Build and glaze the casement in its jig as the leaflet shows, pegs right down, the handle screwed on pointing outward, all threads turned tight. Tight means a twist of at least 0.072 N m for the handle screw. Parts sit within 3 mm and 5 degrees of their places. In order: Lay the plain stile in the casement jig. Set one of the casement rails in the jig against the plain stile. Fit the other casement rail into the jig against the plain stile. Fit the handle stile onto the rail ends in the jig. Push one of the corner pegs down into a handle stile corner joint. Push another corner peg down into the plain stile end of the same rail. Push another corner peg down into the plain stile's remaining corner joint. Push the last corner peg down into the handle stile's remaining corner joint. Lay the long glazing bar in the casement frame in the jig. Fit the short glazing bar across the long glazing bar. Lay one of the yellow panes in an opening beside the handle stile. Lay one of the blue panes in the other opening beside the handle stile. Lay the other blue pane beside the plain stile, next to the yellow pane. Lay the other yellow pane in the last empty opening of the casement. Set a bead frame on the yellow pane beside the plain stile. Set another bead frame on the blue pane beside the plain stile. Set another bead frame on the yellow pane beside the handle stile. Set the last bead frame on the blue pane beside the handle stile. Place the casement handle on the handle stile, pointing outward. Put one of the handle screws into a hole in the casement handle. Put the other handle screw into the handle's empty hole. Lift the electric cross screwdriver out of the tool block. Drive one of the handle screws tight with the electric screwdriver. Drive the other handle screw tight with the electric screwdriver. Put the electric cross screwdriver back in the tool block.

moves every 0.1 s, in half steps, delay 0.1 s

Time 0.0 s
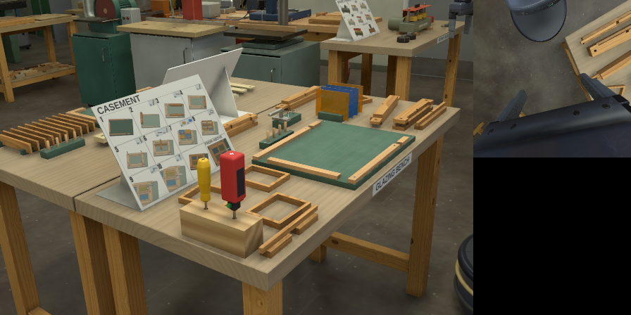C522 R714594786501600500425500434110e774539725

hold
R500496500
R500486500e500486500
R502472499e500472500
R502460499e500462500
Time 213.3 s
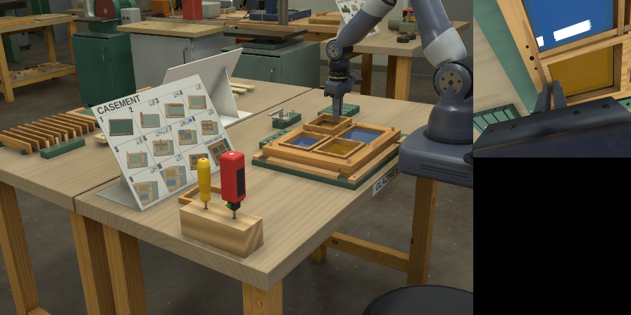C522 R577641682500600501440501420009e616514647

R502504499
R503502495
R504500493
R502500493
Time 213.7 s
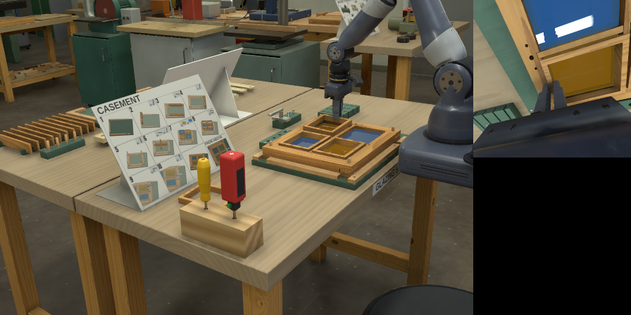C522 R577642682499600504440503420009e616514647

R501504498496500499500
R502508499493498498500
R500508500493498498500
R502506501496500499500
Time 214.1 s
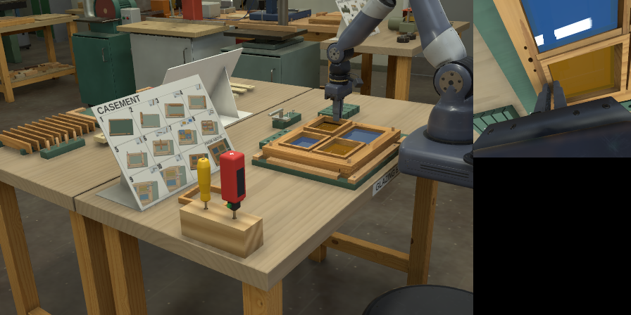C522 R578643682500600502440501420009e615515648

R502504501
hold
hold
R500504500
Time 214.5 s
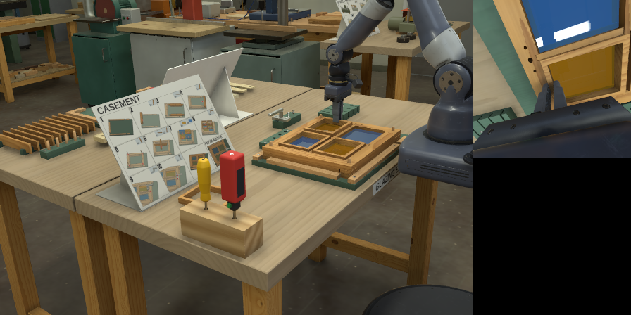C522 R578644682500600500440500420009e614516649

R501508502
R501506502
hold
hold
R502500499500500500510
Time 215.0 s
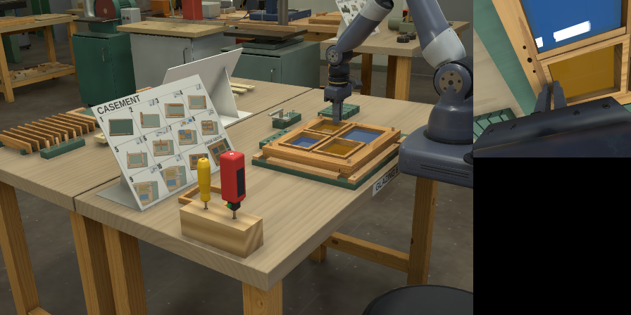C522 R578645682500600500440500420009e613517650

R502500499500500500509
hold
R500498500
hold
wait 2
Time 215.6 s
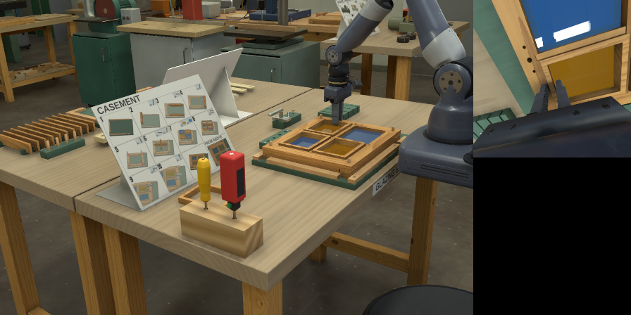C522 R577645682500600500440500420018e613517650

hold
R502478501
R502458501
R502458499
R502470499
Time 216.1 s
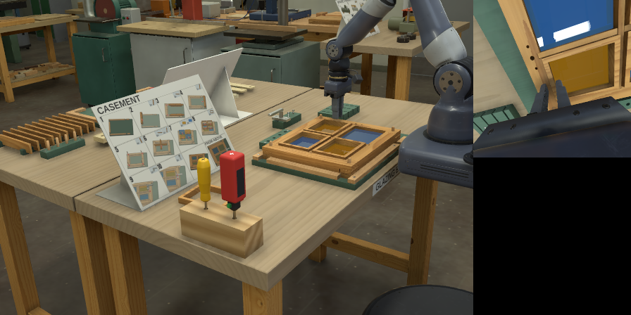C522 R577640682500600500440500420018e616515648

R502486499
hold
hold
B500501500
B500509500
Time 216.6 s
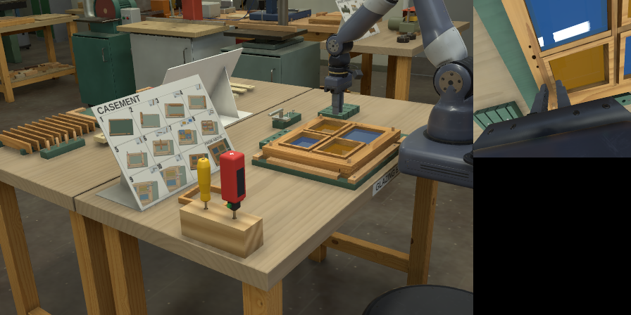C522 R578637682500600500440500420018e618513646

B500524500
R498498494500500500500 B500539501
B500549501
B499550501
